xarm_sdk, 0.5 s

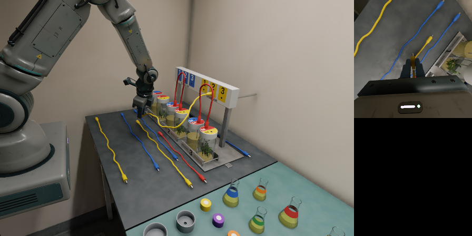R 480 208 104, -4 32 -95, 68 70 21, 12. Base. Camera 231 -598 495, 44 79 -43, 89 -46 6
arm.set_servo_cartesian([480.5, 207.7, 104.3, 167.5, -14.2, 138.7])
arm.set_gripper_position(89)
base.move(0.0, 0.0, 0.0)

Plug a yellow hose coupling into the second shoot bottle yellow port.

arm.set_servo_cartesian([530.0, 131.2, 161.4, 169.9, 13.3, 147.4])
arm.set_gripper_position(2)
base.move(0.2, 0.0, 0.0)
